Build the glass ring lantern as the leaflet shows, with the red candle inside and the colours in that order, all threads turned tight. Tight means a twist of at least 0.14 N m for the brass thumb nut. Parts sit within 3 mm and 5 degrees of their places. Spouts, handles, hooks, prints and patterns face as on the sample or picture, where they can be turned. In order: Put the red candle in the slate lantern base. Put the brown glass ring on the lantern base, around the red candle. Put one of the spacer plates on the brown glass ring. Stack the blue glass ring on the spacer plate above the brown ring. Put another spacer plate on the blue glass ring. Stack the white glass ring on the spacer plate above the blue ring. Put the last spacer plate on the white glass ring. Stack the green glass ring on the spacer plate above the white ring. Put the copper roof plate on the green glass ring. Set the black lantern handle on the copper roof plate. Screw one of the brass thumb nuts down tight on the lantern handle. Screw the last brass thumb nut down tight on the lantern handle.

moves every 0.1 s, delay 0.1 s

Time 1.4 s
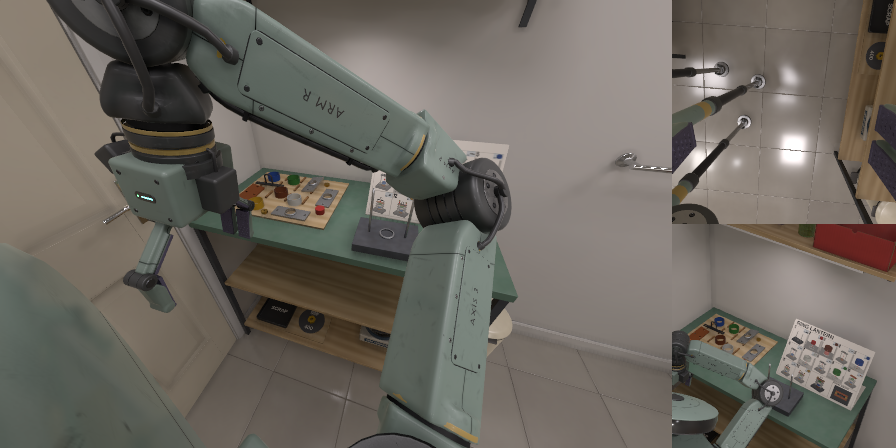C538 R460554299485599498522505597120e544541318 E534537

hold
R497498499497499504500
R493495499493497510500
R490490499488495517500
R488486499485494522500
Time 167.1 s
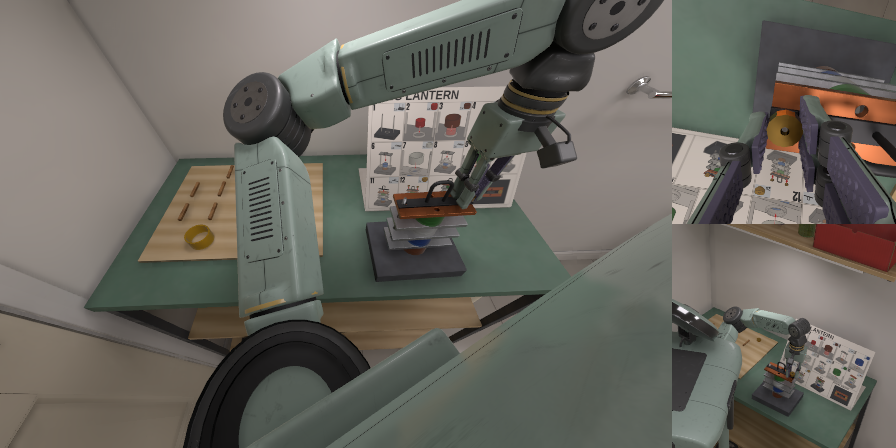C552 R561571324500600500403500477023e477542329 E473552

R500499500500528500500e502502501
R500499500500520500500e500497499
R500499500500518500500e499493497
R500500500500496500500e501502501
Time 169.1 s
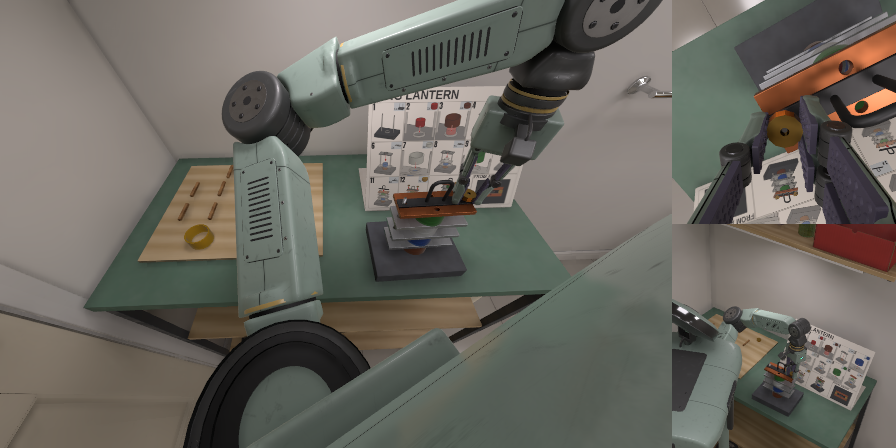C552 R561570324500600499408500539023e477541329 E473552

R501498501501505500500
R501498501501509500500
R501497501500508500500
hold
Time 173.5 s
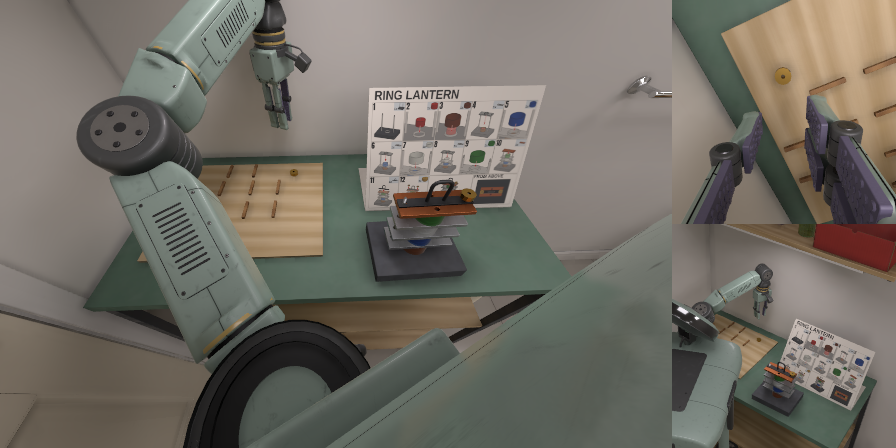C552 R467574393499600500469500405033e441542313 E473552

R501548500501484500500
R501542500500488500500
R501529500500493500500
R500519500
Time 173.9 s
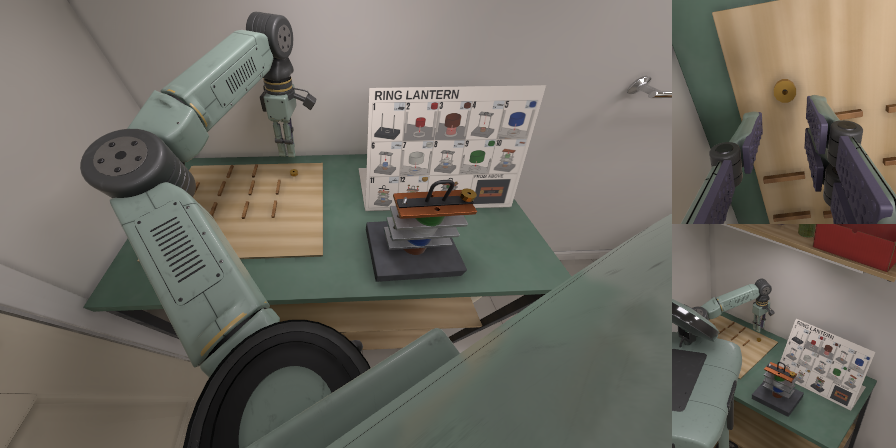C552 R467594393499600500490500401033e435552311 E473552

R500508500500499500500
hold
hold
hold
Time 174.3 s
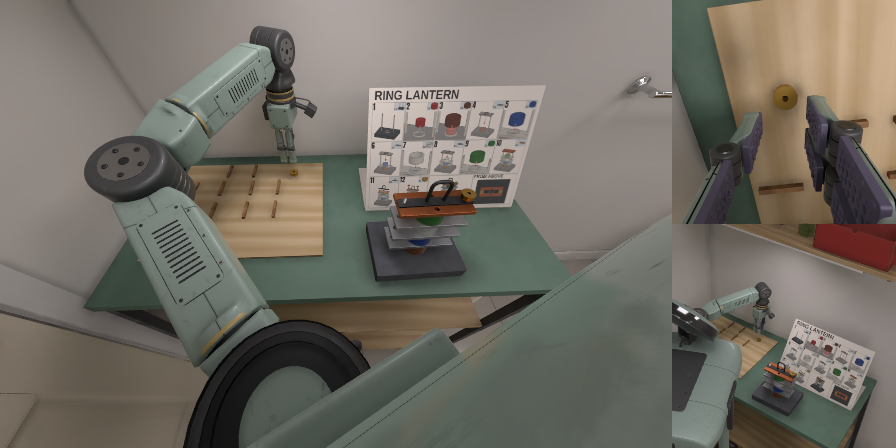C552 R467597393499600500492500400033e434554311 E473552

hold
hold
hold
R499499500
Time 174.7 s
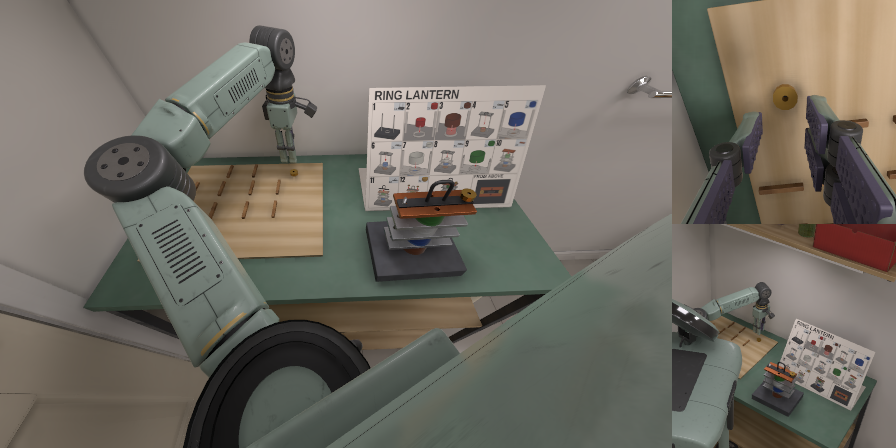C552 R467597393499600500491500400033e434554311 E473552

hold
hold
hold
R501514500500500499507
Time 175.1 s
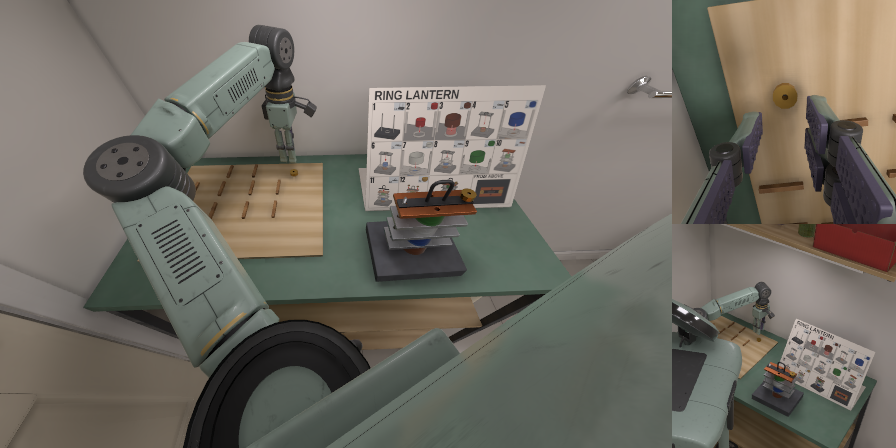C552 R467597393499600500491500400033e434554311 E473552

R501528499
R501535499500500499500
R501533499
R501523500
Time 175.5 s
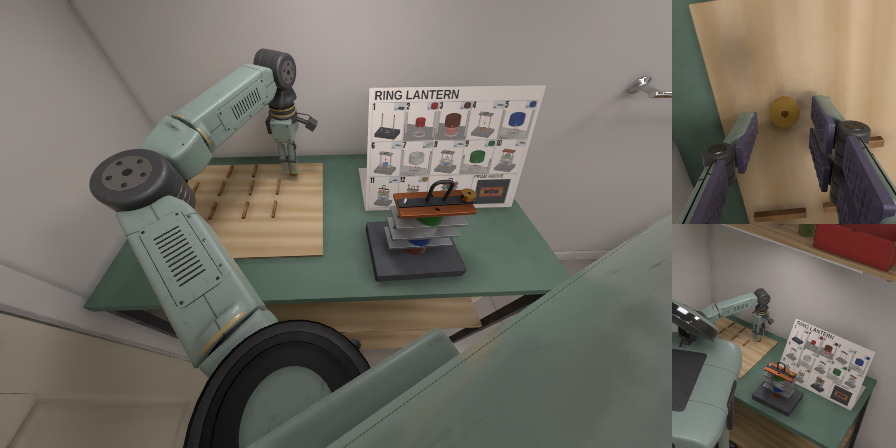C552 R467606393500600500492500400040e432559311 E473552

R500514500
R500506500
hold
hold
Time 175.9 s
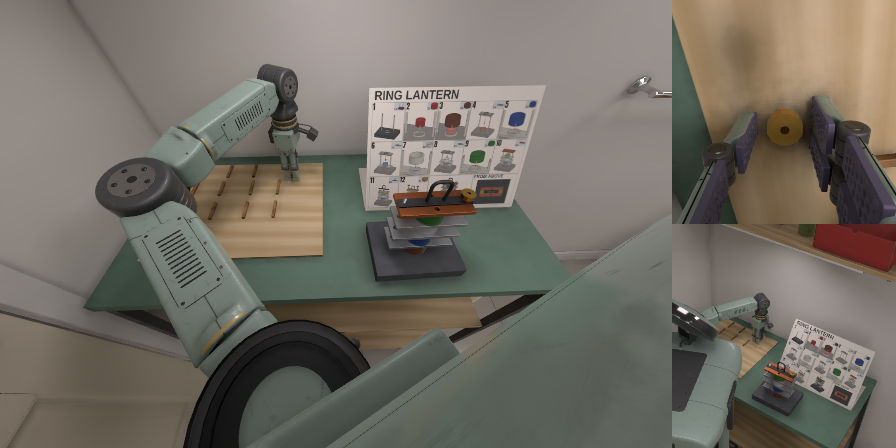C552 R467613393500600500491500400040e431562310 E473552

R500500500500500500476
hold
hold
hold
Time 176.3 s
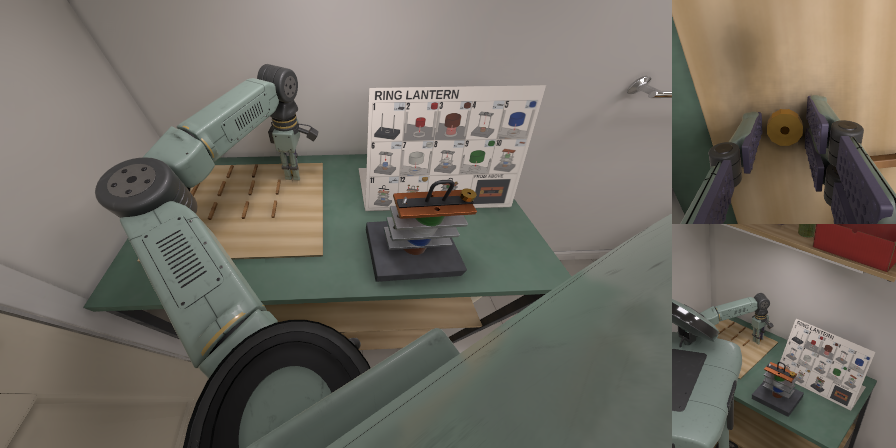C552 R467613393500600500491500400030e431562310 E473552

hold
hold
hold
hold
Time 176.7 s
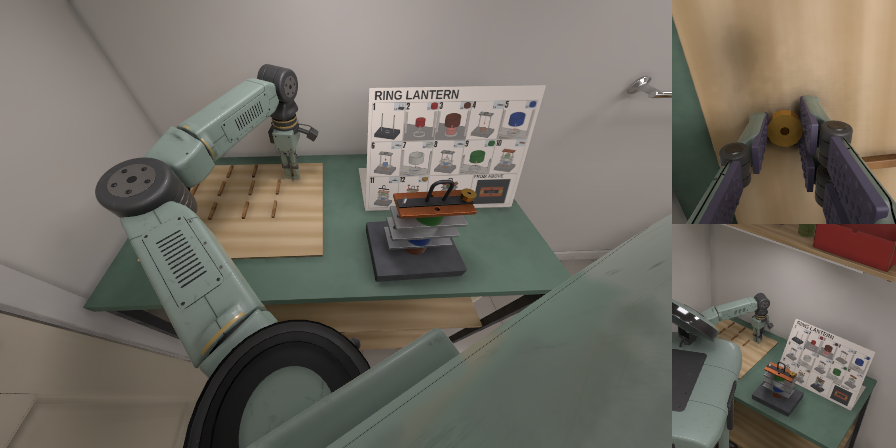C552 R467613393500600500491500400023e431562310 E473552

R500498499500500500490
R502491497
R506482494
R515473484
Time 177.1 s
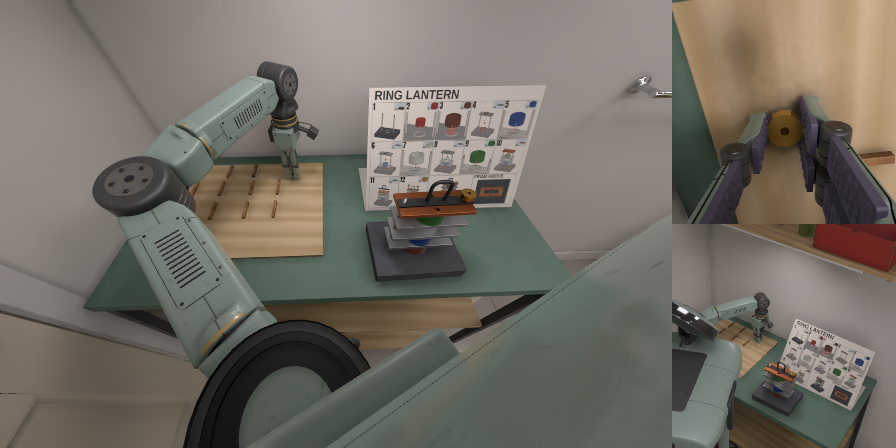C552 R467612392500600500491500400023e431561310 E473552

R523468474500501500500
R529468468500502500500
R531471465
R532474463499502499500
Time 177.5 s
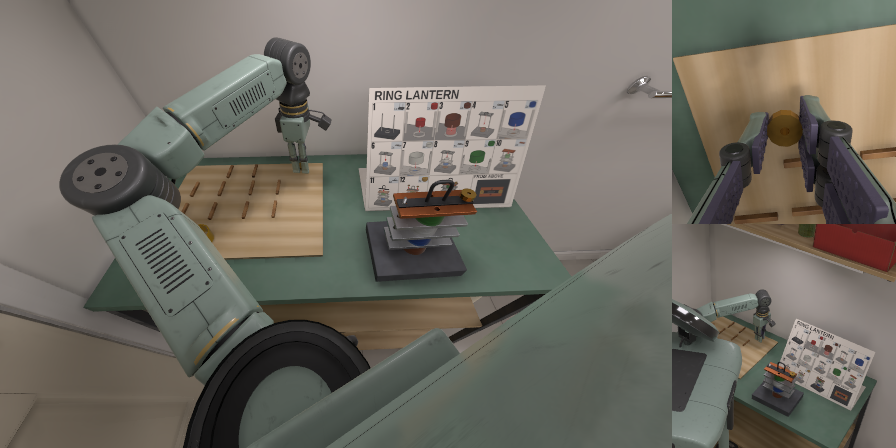C552 R478598381500600501490501401023e429554307 E473552

R534474463499502499500
R535474462499502499500
R534475462499502500500
R533475463499502500500
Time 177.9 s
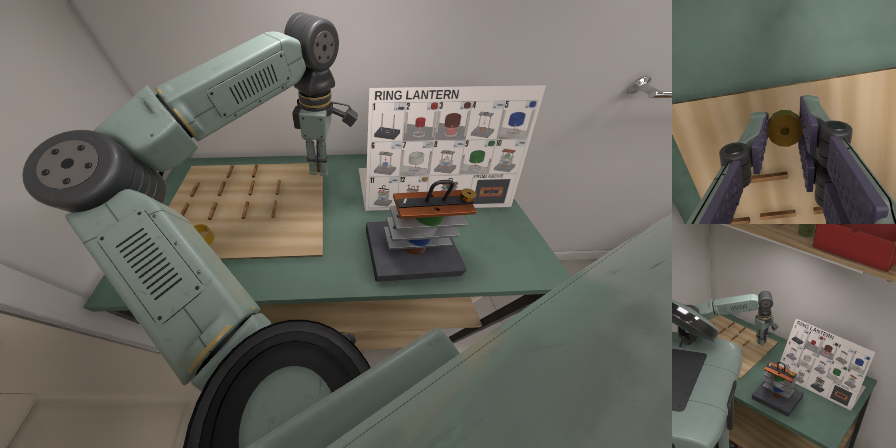C552 R491588367500600501488501401023e429548303 E473552

R534475463499502499500
R534475463499502499500
R534475462
R534474462499502500500
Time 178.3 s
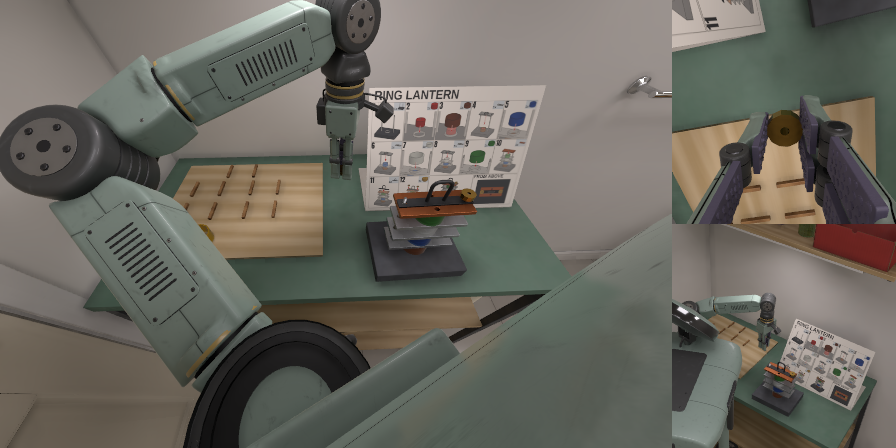C552 R506576349500600501484501401023e432540302 E473552

R534475462
R535475462499502500500
R534477463500502499500e520491512
R531481466500502499500e519496514
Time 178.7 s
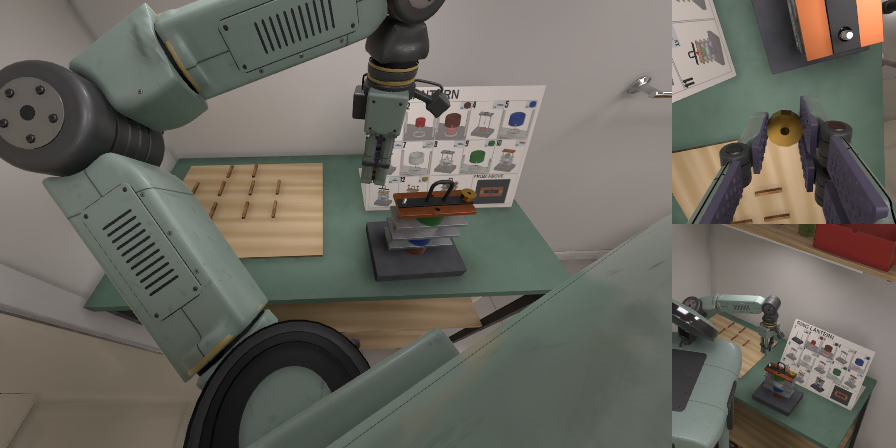C552 R519567335500600501482500402023e439531303 E473552

R526487472
R518494481
R510500490
R503502496
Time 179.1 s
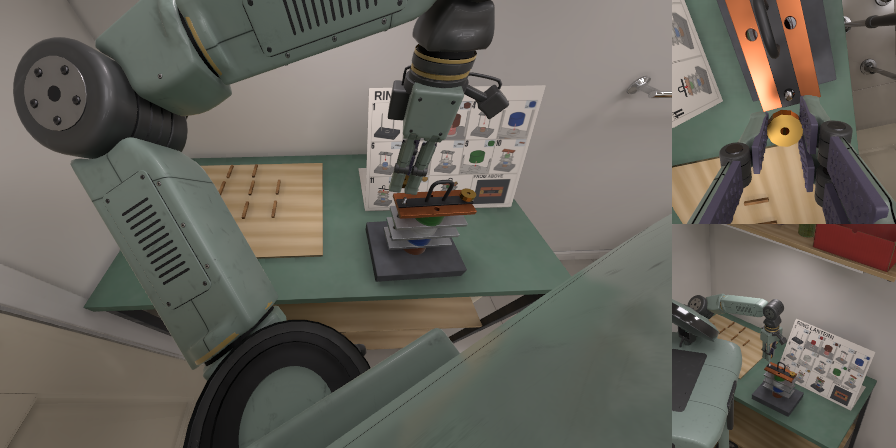C552 R530562323500600501481501402023e445528306 E473552

hold
hold
hold
R500501501
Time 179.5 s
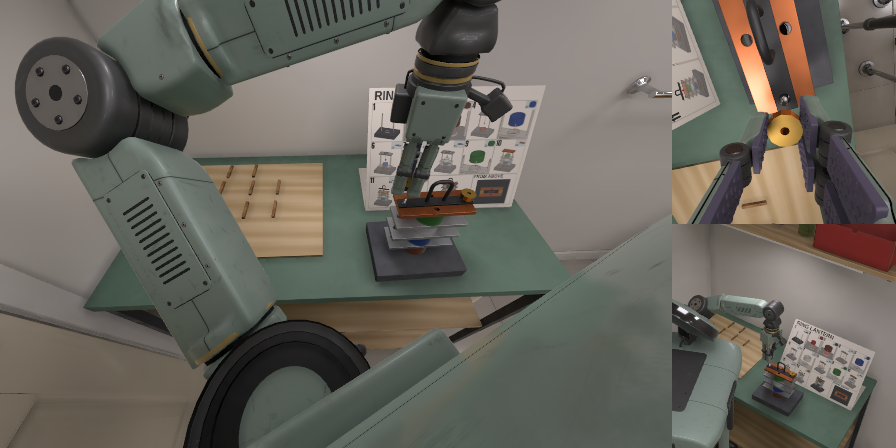C552 R531562322500600500481501402023e446528306 E473552

R501503500e501507506
R502505499e502511510
R502505500e503512511
R502505500e503508508
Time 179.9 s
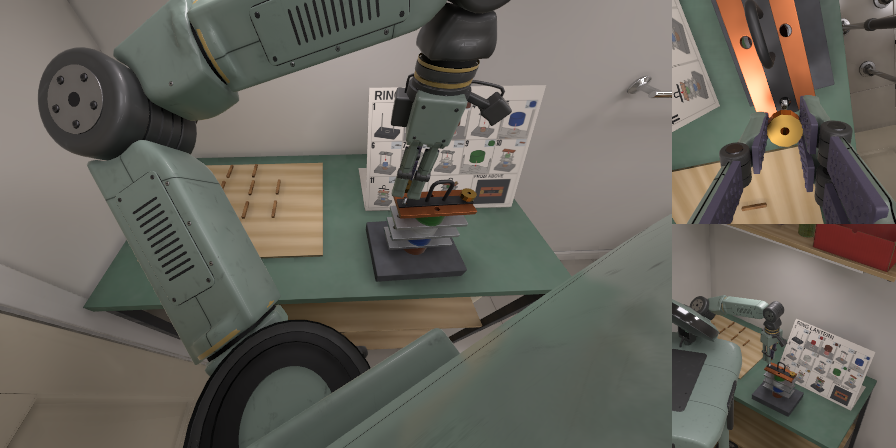C552 R531563322500600501481501402023e446530308 E473552

R502504500e502505505
R502504499e501502502
R502505499500501500500
R502505500
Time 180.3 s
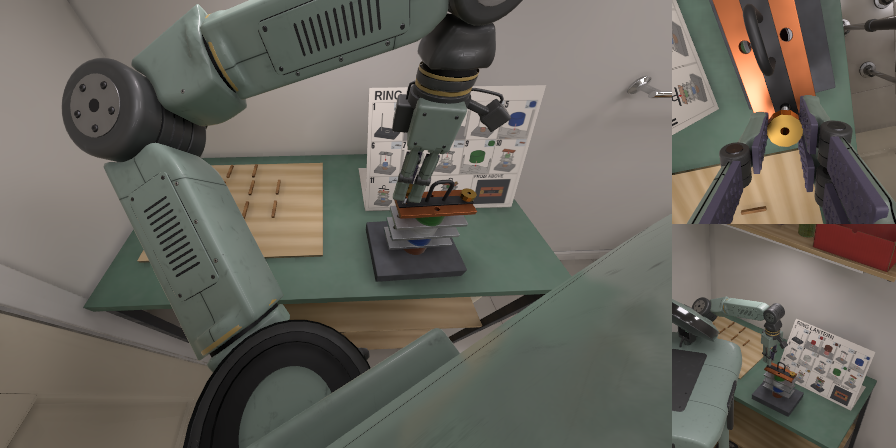C552 R532565322500600501481501402023e447533311 E473552

R502505500
R501505500
R500505500
R500505500
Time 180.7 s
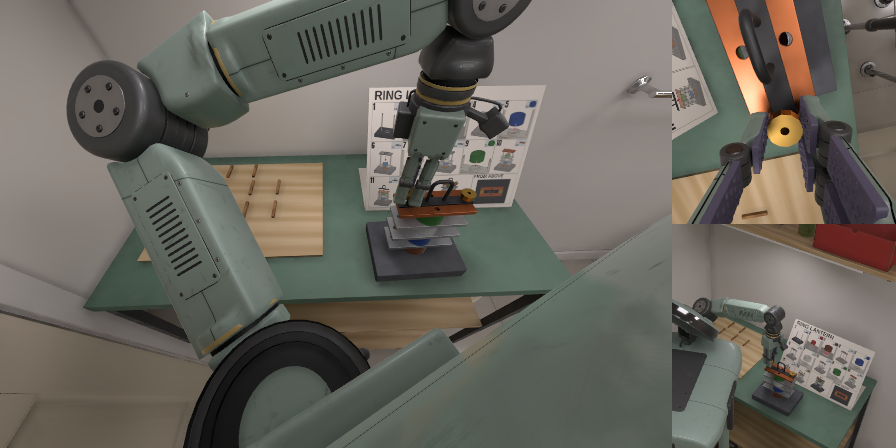C552 R533567322500600501480501402023e447533311 E473552

R500505500
R500504500
hold
hold
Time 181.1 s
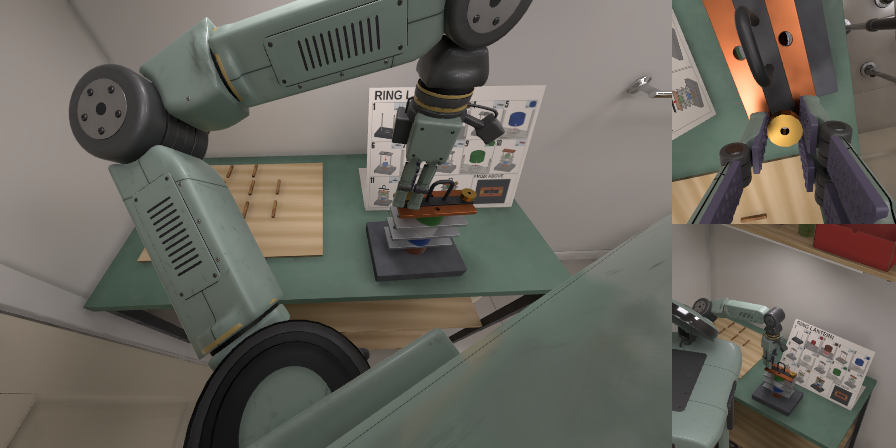C552 R533569322500600500480500402023e446534312 E473552

R500500500500511500504
R500500500500523500500
R500500500500537500500
R500501500499547500500e505514511
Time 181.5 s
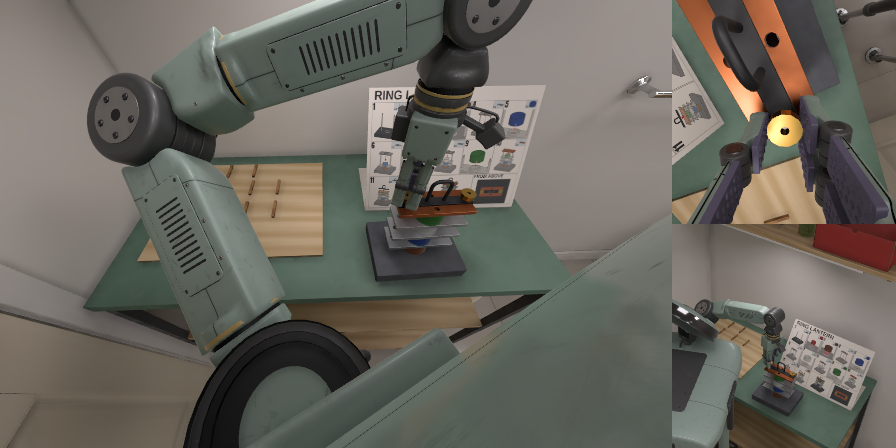C552 R533569322500600500459500409023e447537314 E473552

R500501500499552500500e502505504
R500501500500553500500e501501501
R500501500500552500500e501503502
R500501500500552500500e501499500
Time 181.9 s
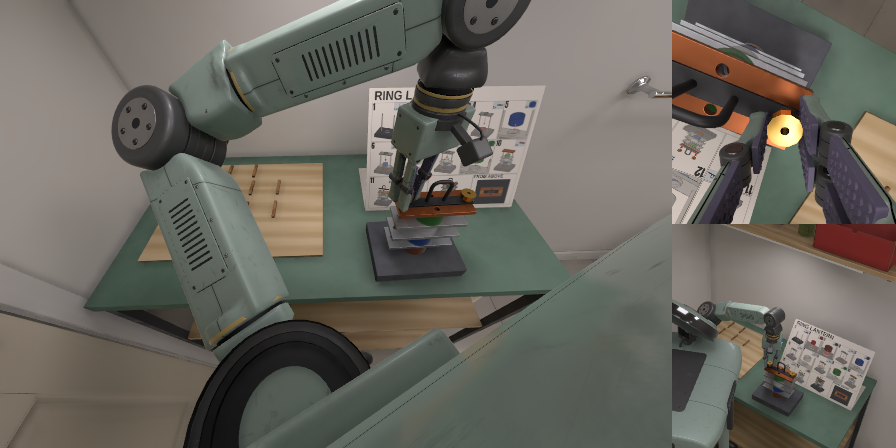C552 R533569322500600500411500453023e448541317 E473552

R500501500500553500500e500498499
R500501500500554500500e501500500
R500501500500552500500e501502501
R500501500500549500500e499497498
